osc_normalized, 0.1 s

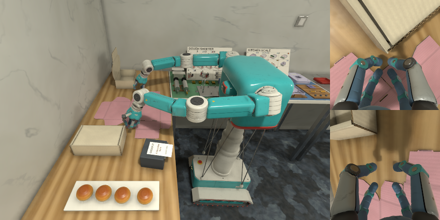R 724 -259 61, 40 -20 -90, -61 67 -42, 45, tips 0 -29 123, 29 0 123, 0 29 123, -29 0 123. L 705 177 51, 37 1 -93, 91 21 36, 18, tips 0 16 123, 15 0 123, 0 -15 123, -15 0 123. Base. Camera 500 903 692, 1 -81 -59, -100 -3 3

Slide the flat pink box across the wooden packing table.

[-0.005, -0.003, -0.077, 0.000, 0.000, 0.000, 0.28, 0.000, 0.000, 0.000, 0.000, 0.000, 0.000, 0.000, 0.000, 0.000, 0.000, 0.000, 0.000, 0.007, 0.001, -0.076, 0.000, 0.000, 0.000, 0.71, 0.000, 0.000, 0.000, 0.000, 0.000, 0.000, 0.000, 0.000, 0.000, 0.000, 0.000, 0.000, 0.000, 0.000, 0.000]
